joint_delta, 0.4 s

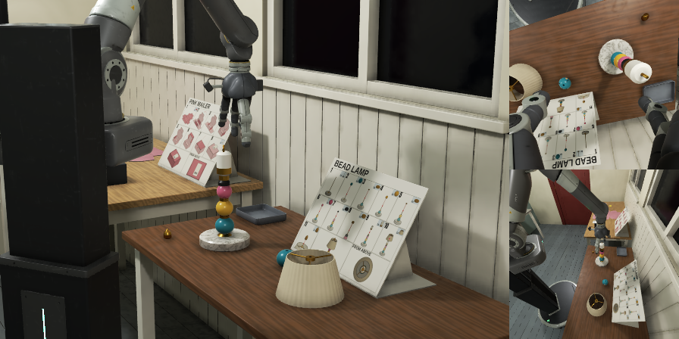R joints 8 30 -7 106 -9 52 -66, 578 -120 354, 0 0 -100, 81 58 0, 138, tips 0 -80 176, 30 125 157, 0 80 179, -30 122 159. Torso joints 904. Base. Camera -1378 -1000 749, 90 38 -23, 39 -92 0

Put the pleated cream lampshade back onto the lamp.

R598488497564523439411514t500491499i500499501m500506500r500503497 B500500500
